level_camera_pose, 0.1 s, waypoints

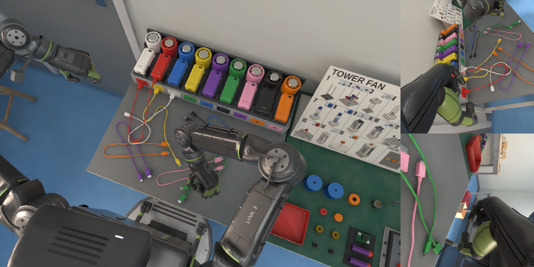R 2 881 82, -32 72 -62, 89 1 -45, 14, tips 17 27 106, 17 68 108, 6 44 74, -10 40 66, -22 39 60. L -350 729 412, 1 100 0, -100 1 7, 26, tips 16 -19 106, 16 -75 107, 6 -44 74, -10 -40 66, -21 -39 59. Base. Camera 951, 1 95 32, 100 -1 0
R501720271468572438589501455014t500500500i500500500m500500500r500500500l500500500 L412682353501600500400501507026t500500500i500500500m500500500r500500500l500500500 B500500500

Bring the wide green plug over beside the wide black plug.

R489725270452567443578502437016i499500500m500500499 L412682353500600501400500509026l500500499
